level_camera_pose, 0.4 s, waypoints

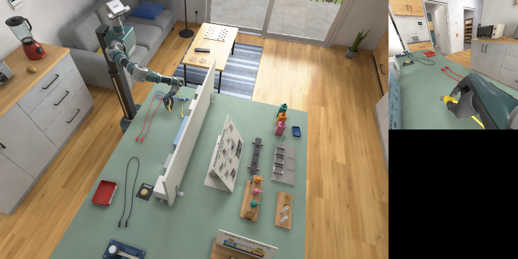R -206 1345 1214, 11 73 -67, -95 -14 -30, 1, tips 15 36 124, 16 58 125, 6 45 63, -10 43 56, -22 42 51. Base. Camera 2289, -1 80 60, 100 1 0
R448836554511573433405486470001t500500500i500500500m500500500r500500500l500500500 B500500500

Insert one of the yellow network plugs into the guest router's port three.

R448836554511573433406486470000t503522491i504480490l501500500 B482423532
